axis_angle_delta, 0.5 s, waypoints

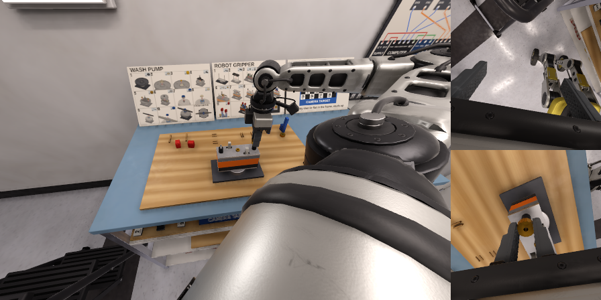R 258 -431 162, 0 0 -100, -62 79 0, 22. L 288 365 388, 0 0 -100, 0 -100 0, 110. Base. Head -51 45. Camera 91 -63 502, 45 -55 -70, -77 -63 0

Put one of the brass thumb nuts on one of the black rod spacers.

right position: 0.0 0.0 -0.1; rotation: 0.00 0.00 1.00 2.1; gripper: 3.2
left position: 0.0 0.0 0.0
base: 0.0 0.0 0.0
